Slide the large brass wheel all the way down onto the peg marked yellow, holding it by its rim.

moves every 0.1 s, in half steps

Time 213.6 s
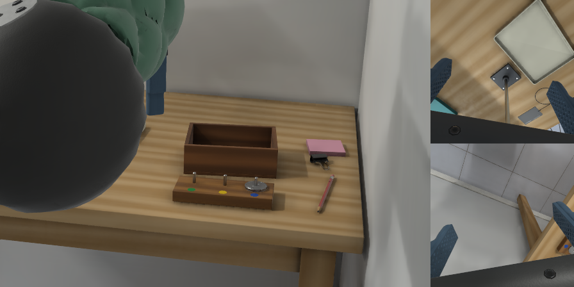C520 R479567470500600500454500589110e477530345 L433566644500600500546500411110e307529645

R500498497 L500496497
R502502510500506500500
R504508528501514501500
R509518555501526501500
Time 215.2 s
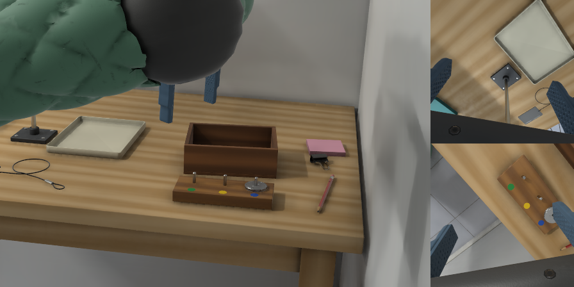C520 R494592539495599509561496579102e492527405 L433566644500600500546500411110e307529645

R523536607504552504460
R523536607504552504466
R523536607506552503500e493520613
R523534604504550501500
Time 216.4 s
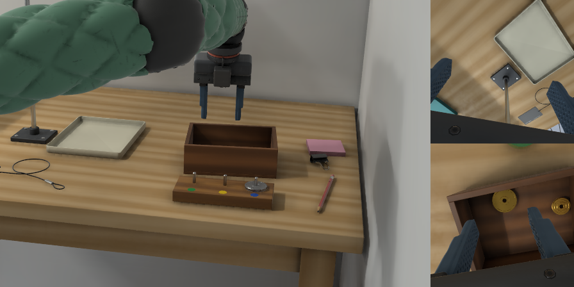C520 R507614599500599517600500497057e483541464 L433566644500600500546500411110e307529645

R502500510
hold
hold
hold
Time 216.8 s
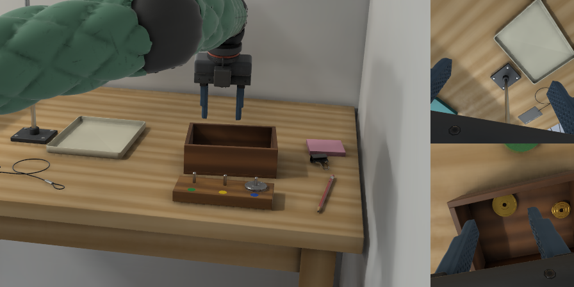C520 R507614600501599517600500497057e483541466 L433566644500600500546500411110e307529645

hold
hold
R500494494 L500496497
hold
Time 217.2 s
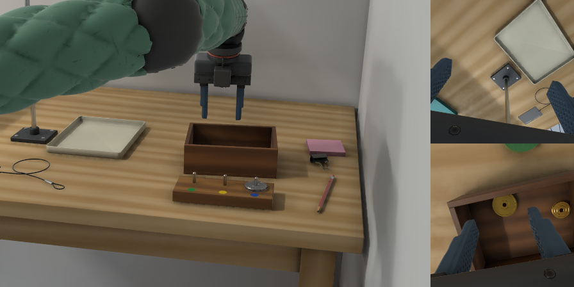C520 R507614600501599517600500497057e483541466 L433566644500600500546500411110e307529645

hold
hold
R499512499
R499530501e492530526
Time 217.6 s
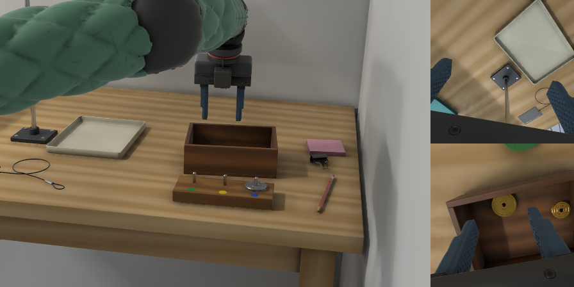C520 R507616600501599517600500497057e483541466 L433566644500600500546500411110e307529645

R500554503e493542531
R502562504
R500564503
R500554500
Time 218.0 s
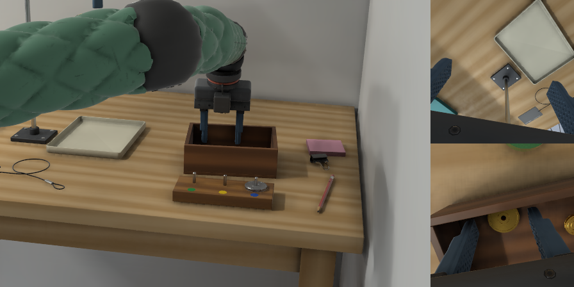C520 R508629601500599517600500497057e483548468 L433566644500600500546500411110e307529645

R499534499
R498520496
R498506496
hold
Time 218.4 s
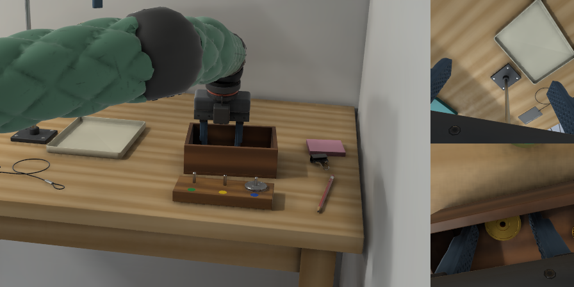C520 R508633601501599517600500497057e483551469 L433566644500600500546500411110e307529645

hold
R499496499500500500473
hold
hold
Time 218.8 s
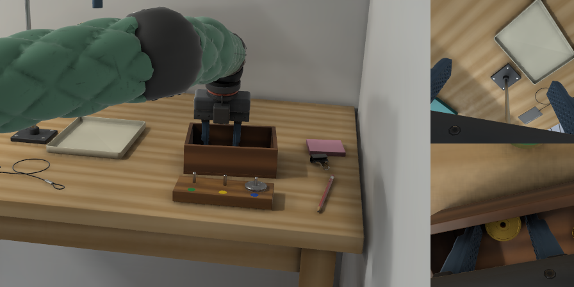C520 R507633601501599517600500497040e483551469 L433566644500600500546500411110e307529645

hold
hold
hold
R498494496
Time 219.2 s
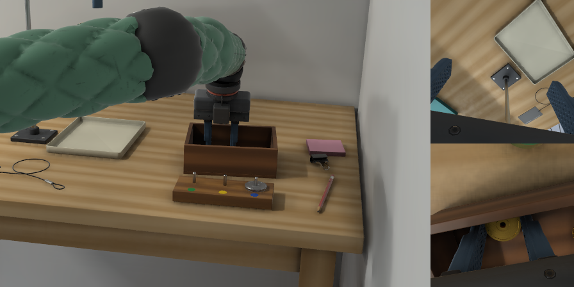C520 R507633601501599517600500497039e483551469 L433566644500600500546500411110e307529645

R500480492
R499460483
R502438466
R504426449
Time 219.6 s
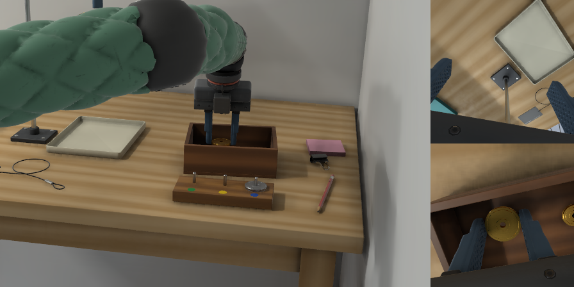C520 R508625597501599517600500497039e484547465 L433566644500600500546500411110e307529645

R505428431501492501500
R506446418501484501500
R508472409500474500500e525494433
R507490408499466501500e523506434
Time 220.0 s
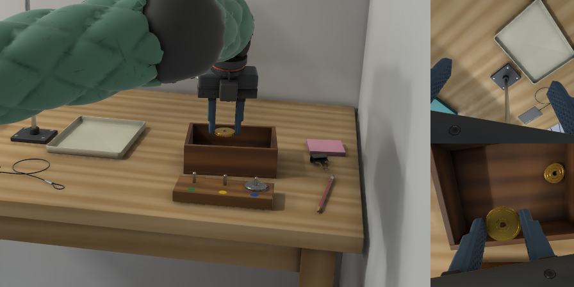C520 R509616583499598518600499507039e489539448 L433566644500600500546500411110e307529645

R505502406499464501500e523516431
R508506406500464500500e523524428
R508508406500464500500e520524431
R507508405499462501500e517526431
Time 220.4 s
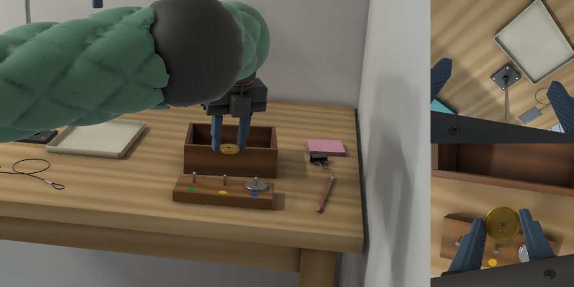C520 R511618561494598517593499536039e494540430 L433566644500600500546500411110e307529645

R505508409499464501500e513524439
R507508416500468500500
R506506432500478500500
R503502453500488500500
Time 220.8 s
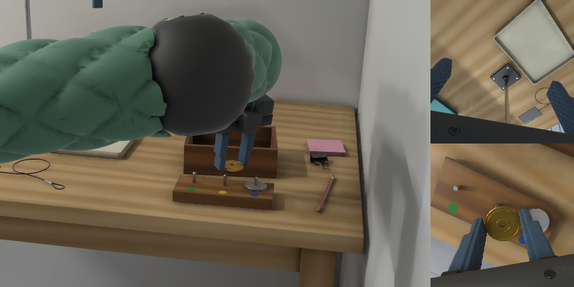C520 R512619546491598515585500553039e496543415 L433566644500600500546500411110e307529645

R501500476
hold
hold
hold
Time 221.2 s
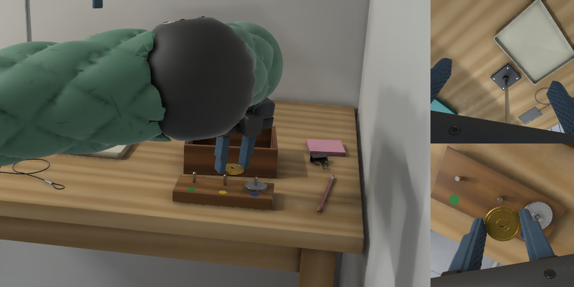C520 R512620544491598515584500554039e496543412 L433566644500600500546500411110e307530645

hold
R497498500
R494500503
R495502506
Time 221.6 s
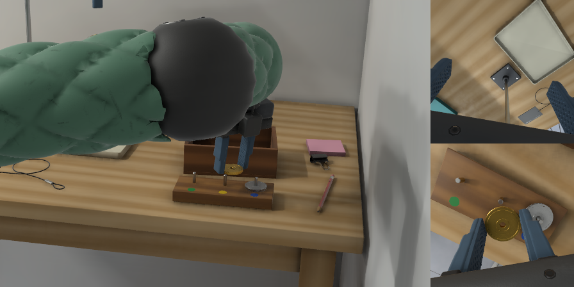C520 R512620545491598515584500554039e496543413 L433566644500600500546500411110e307530645

R495502506
R495502506
R495500506
R495500506
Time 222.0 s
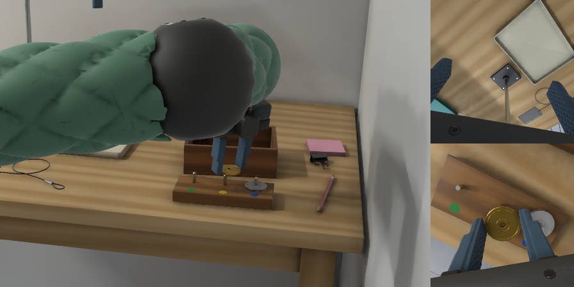C520 R511621547491598515584500554039e496544414 L433566644500600500546500411110e307530645

R495502506
R495502506
R495502506
R495500506
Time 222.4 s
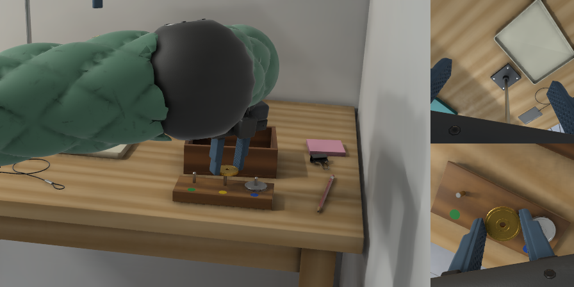C520 R510622549491598515584500554039e496544416 L433566644500600500546500411110e307530645

R494502503
R496504502
R497506500
R497504500
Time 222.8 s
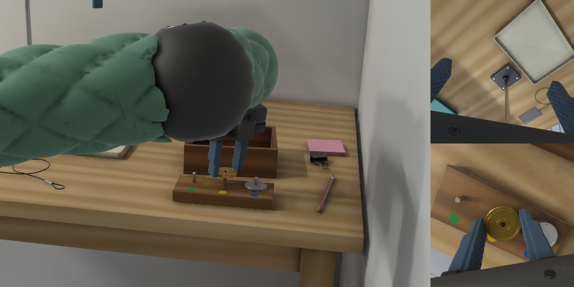C520 R509624550491598515584500554039e496545417 L433566644500600500546500411110e307530645

R499504499
R497504497
R498504496
R500504497
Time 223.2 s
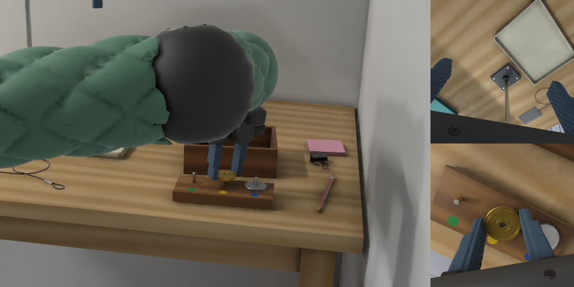C520 R509625550491598515584500554039e496546417 L433566644500600500546500411110e307529645

R500502497
R499504499
R499506499
R500508497
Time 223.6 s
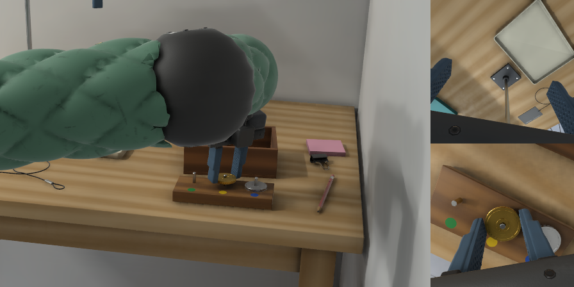C520 R509627550491598515584500554039e497547418 L433566644500600500546500411110e307530645

R500506497
R498506496
R499506499
R499506499
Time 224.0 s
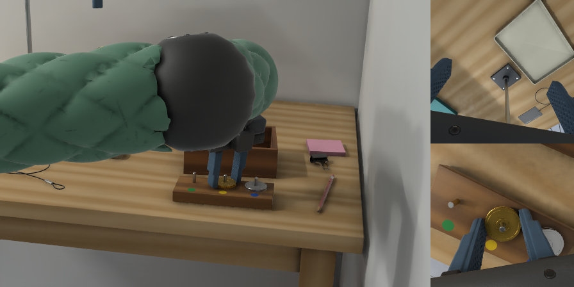C520 R509629550491598515584500554039e497548418 L433566644500600500546500411110e307530645

R499506499
hold
hold
R500502497
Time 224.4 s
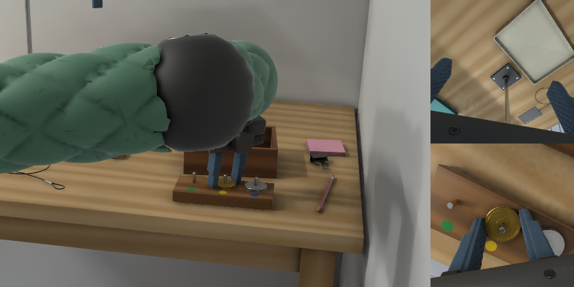C520 R509629550491598515584500554039e497548418 L433566644500600500546500411110e307529645

Re499504516
hold
hold
R500502497500498500510
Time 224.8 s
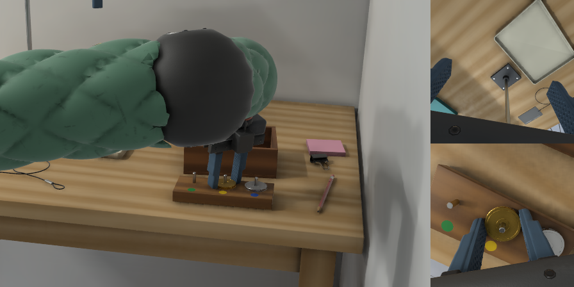C520 R509629550491598515584500554039e497547418 L433566644500600500546500411110e307530645

hold
R499500499
hold
hold
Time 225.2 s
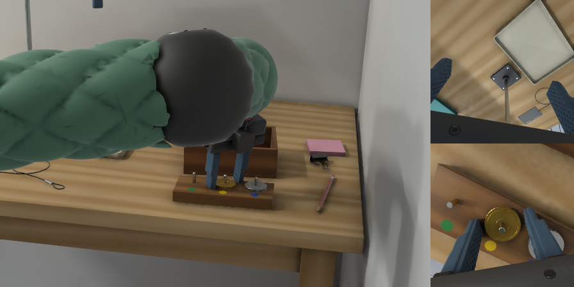C520 R509629550490598514584500555049e497547418 L433566644500600500546500411110e307530645

R498498496
R500486494
R501468493
R504442490
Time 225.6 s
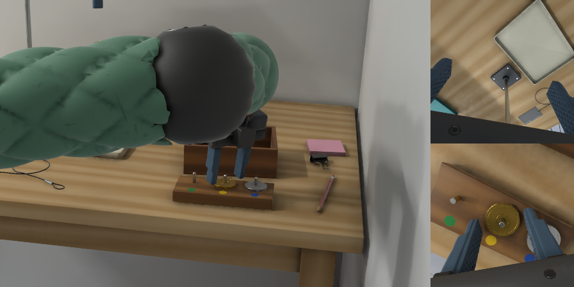C520 R509627549490598515584500555049e496546417 L433566644500600500546500411110e307530645

R504426487
R505420486
R507428487
R505444489
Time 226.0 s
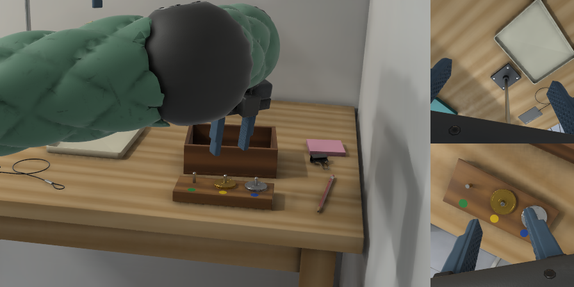C520 R511611547491598515584500555049e496540414 L433566644500600500546500411110e307530645

R504462493
R501482496
R500492497
hold
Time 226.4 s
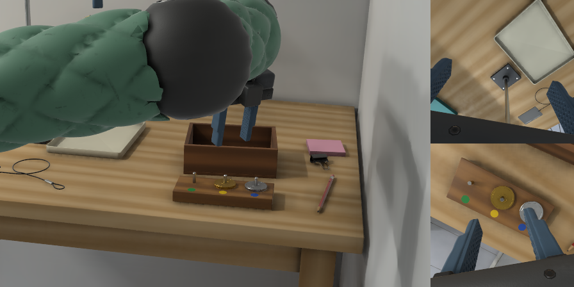C520 R511607546490598515584500555049e495538413 L433566644500600500546500411110e307530645

hold
hold
hold
hold
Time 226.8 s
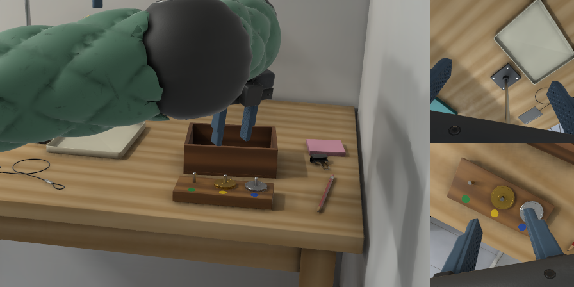C520 R511607546490598515584500555049e495538413 L433566644500600500546500411110e307530645

hold
hold
hold
hold
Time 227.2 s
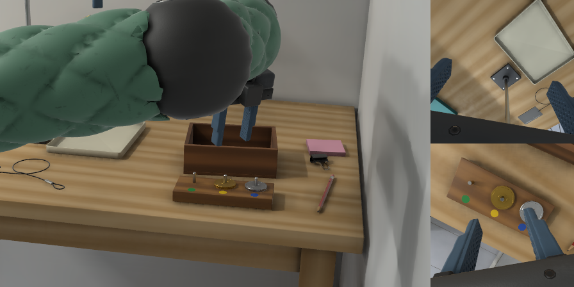C520 R511607546490598515584500555049e495538413 L433566644500600500546500411110e307530645

hold
hold
hold
hold
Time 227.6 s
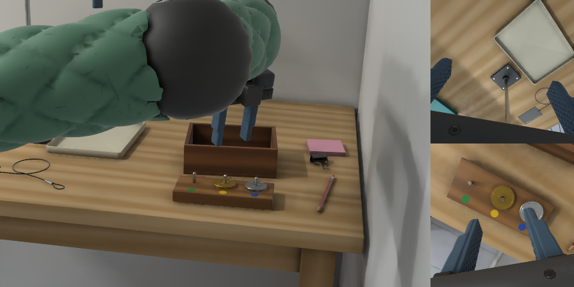C520 R511607546490598515584500555049e495538413 L433566644500600500546500411110e307530645

done
